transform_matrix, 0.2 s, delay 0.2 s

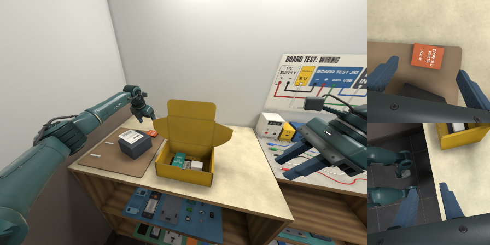R 365 -179 227, -1 50 -86, 100 0 -1, 35. L 670 351 107, 33 -6 -94, -17 -99 1, 93. Base. Camera 117 19 470, 84 18 -51, 21 -98 0
right matrix: 0.007 1.000 -0.008 0.365 0.865 -0.002 0.502 -0.179 0.502 -0.011 -0.865 0.227; gripper: 0.035
left matrix: 0.930 -0.171 0.325 0.670 -0.160 -0.985 -0.061 0.351 0.331 0.005 -0.944 0.107; gripper: 0.093
base: 0.000 0.000 0.000

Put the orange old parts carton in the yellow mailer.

left matrix: 0.924 -0.171 0.341 0.675 -0.157 -0.985 -0.066 0.350 0.348 0.007 -0.938 0.094
